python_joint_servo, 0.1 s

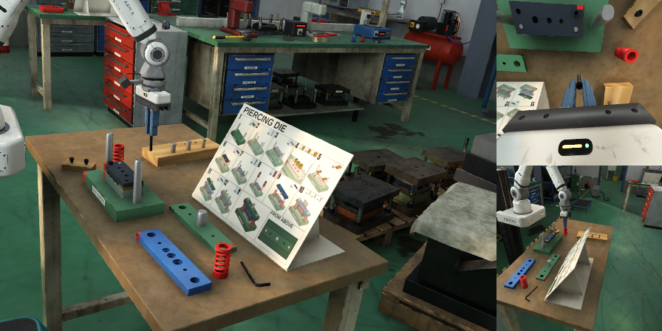R joints 8 26 120 0 34 -22, 505 -65 161, 0 0 -100, -24 97 0, 12. Torso joints 608. Base. Camera 40 -1427 652, 47 80 -37, 88 -46 11
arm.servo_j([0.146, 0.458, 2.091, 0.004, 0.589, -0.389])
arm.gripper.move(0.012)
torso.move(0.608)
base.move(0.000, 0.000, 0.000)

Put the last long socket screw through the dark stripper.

arm.servo_j([0.228, 0.420, 2.150, -0.010, 0.569, -0.774])
arm.gripper.move(0.000)
